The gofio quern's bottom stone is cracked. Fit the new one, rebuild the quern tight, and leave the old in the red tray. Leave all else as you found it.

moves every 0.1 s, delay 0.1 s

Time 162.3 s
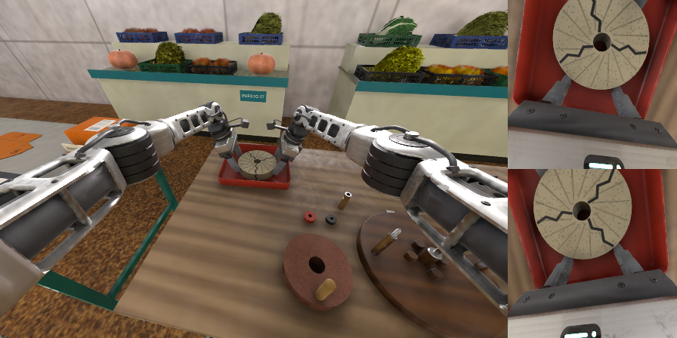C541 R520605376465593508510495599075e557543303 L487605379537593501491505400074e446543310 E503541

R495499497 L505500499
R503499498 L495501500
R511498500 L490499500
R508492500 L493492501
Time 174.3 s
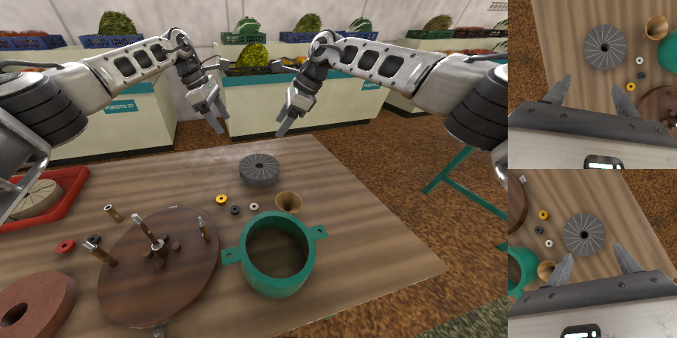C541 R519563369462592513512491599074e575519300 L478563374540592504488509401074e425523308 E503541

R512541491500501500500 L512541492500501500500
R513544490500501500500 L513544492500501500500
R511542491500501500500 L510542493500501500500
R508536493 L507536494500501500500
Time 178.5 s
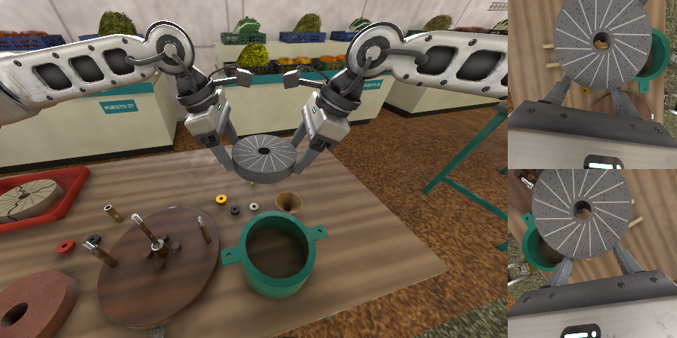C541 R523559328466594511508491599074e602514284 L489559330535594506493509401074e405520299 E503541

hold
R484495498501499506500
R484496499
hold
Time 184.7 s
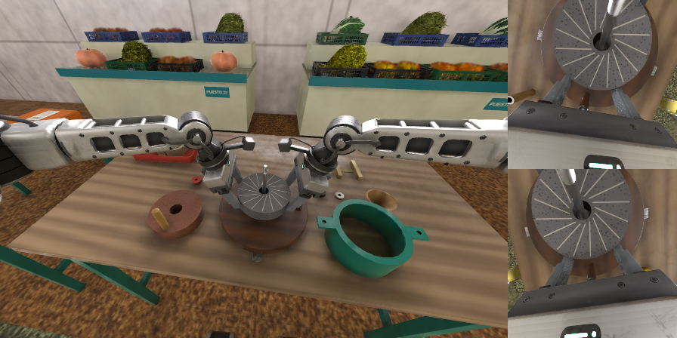C541 R524593328466594510507492599074e603528286 L490592330534594505493508401074e405535300 E503541

hold
R484495499 L516496498
R484500499 L516500498
R484505499 L516505497
R484506499 L516507497
R484504499 L516505497
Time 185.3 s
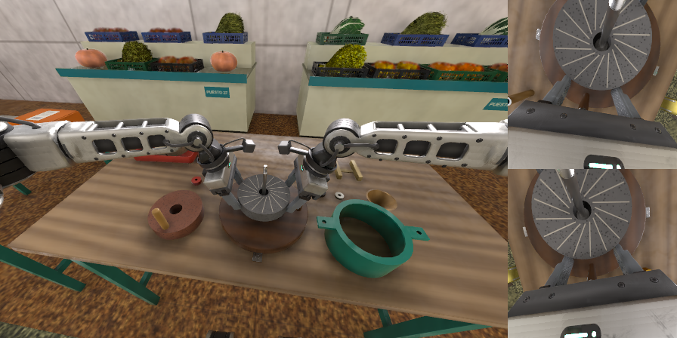C541 R524595328466594510507492599074e603529286 L490594330534594506493508401074e405536300 E503541

R484501499 L515501498
hold
hold
R489500499501499506514 L510500498500500494514
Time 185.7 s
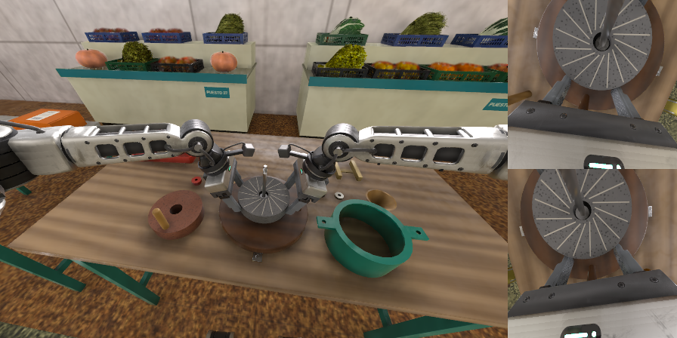C541 R524596328466593511507491599074e603530286 L490596331535593506493509401074e405537300 E503541

R495500499 L505500498
R506503499 L495500500
R511502499 L489499501e491497494
R507494499 L492492501
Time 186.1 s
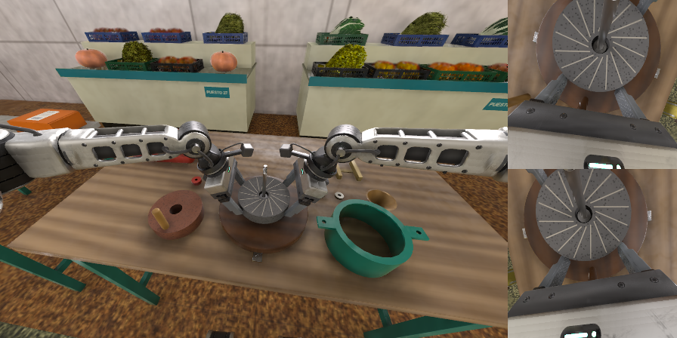C541 R524596328462592511506491599088e605531285 L491596330539592506493509401088e403538298 E503541

R503483499 L497483500
R500472500500500500500 L499471500
R500463501 L499463500500500501500
R502460503 L494461497499501502500
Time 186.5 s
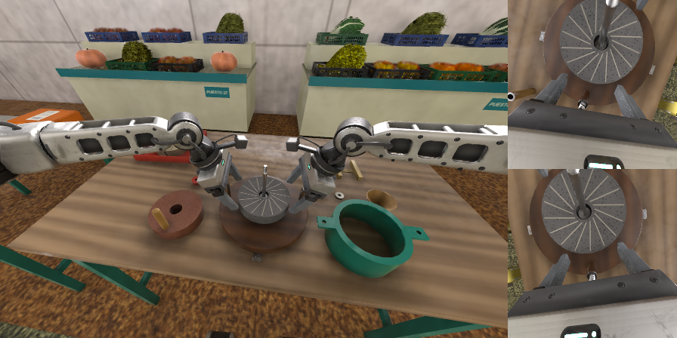C541 R525589327461591511507491599088e607529283 L489589330540591506494509401088e401534297 E503541

R505463506499501500500 L487465494499501503500
R508471511 L478473491499501505500
R511480515499501501500e499490499 L470482487499501508500
R515490520498501501500e499495500 L462492483498501510500
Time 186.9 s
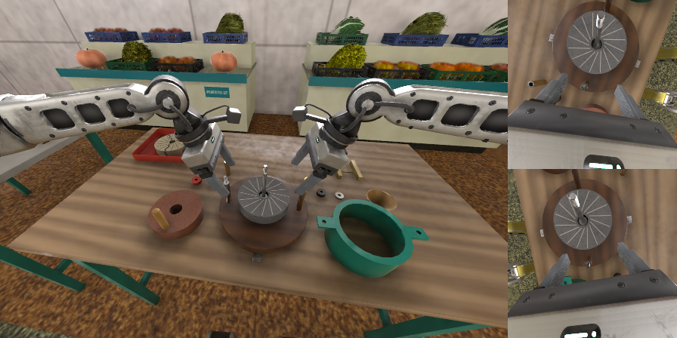C541 R527574330461592511508492599088e607523282 L483574328536593505492508401088e398527295 E503541

R519499524498501501460 L455499480498501512460
R522509528498502502460 L451502479498502513460e477494476
R524517532498502502462 L450503478498502513460e479495475
R525523532497502501500 L452503479498502513474
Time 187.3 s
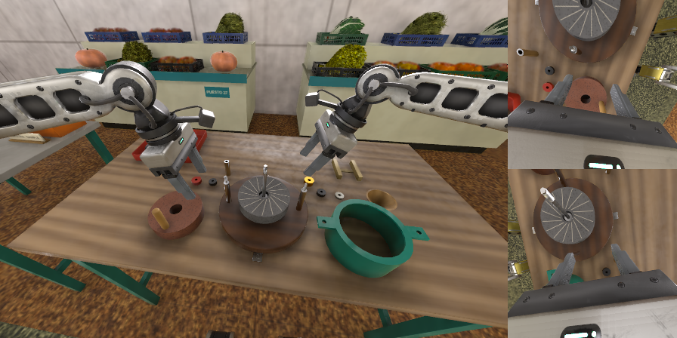C541 R536573340459591509510495599052e607523282 L464572320520598502489505401055e389524286 E503541

R524526531497502501500 L456504481499502512500
R520530526498502501500 L466508485499501509500
R515534520499502501500 L476511490499500507500
R510536513 L487513495
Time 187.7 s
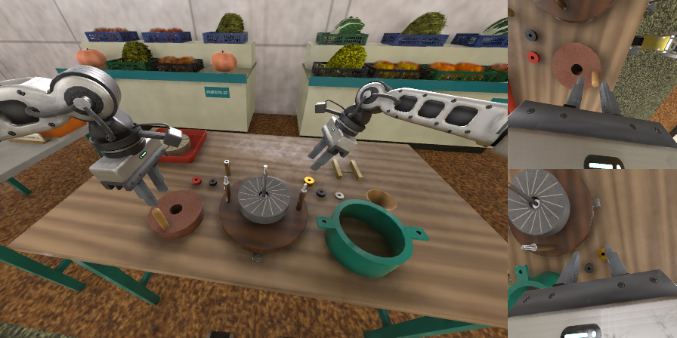C541 R545582352458590506512499599045e603530286 L447574312505600501486502401029e381525276 E503541

R506535508 L496513498
R503527503 L500509500
R501517501
R500508500 L500501500
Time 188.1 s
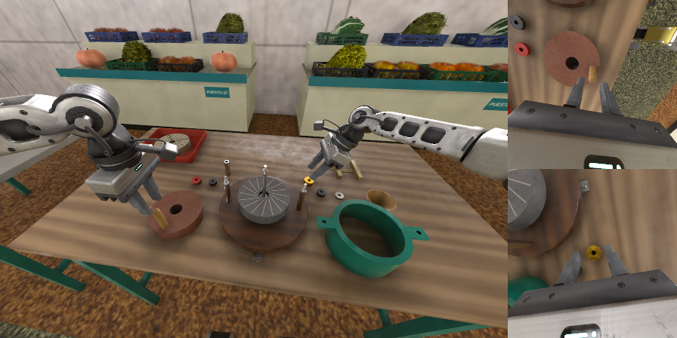C541 R549598357457590506513500599045e600537288 L442579310500600500487500401029e380527274 E503541

R500504500
hold
hold
hold
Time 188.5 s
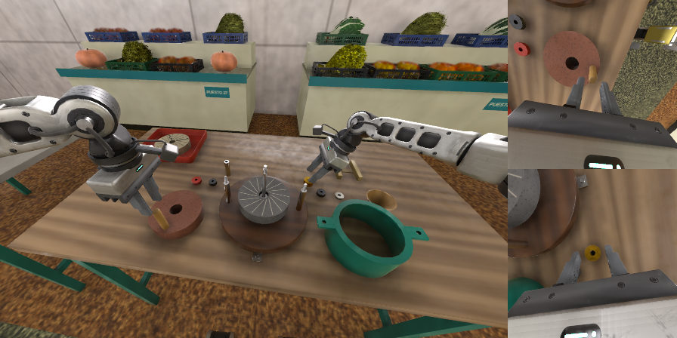C541 R549601357457590506514500599045e600539288 L442580310500600500487500401029e380527274 E503541

hold
hold
R500499499
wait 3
R500508499
R500515499
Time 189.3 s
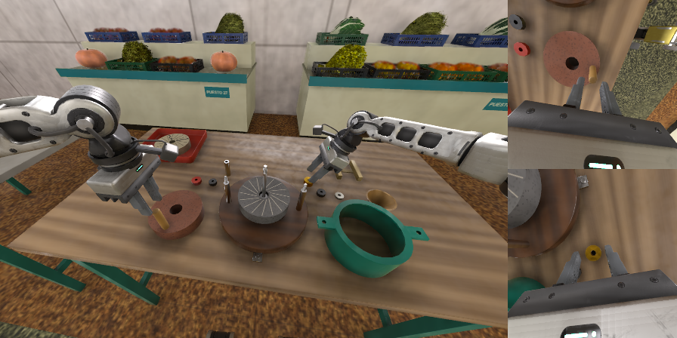C541 R549601357457590506514500599045e600538288 L442580310500600500487500401029e380527274 E503541

R500518499
R500515500
R500509500
R499504500
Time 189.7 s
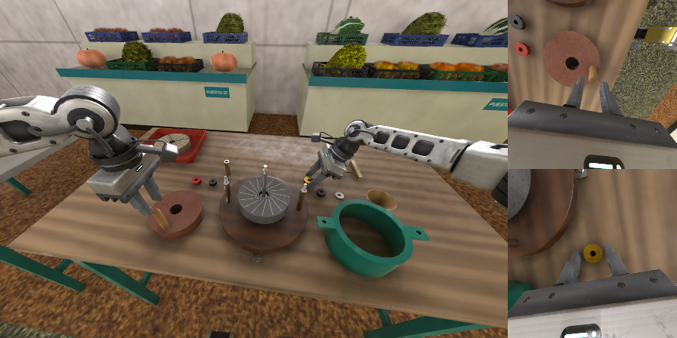C541 R549607356457590506514500599045e599542288 L442579310500600500487500401029e380527274 E503541

hold
hold
R500499500500501500460
R500499500500501500460
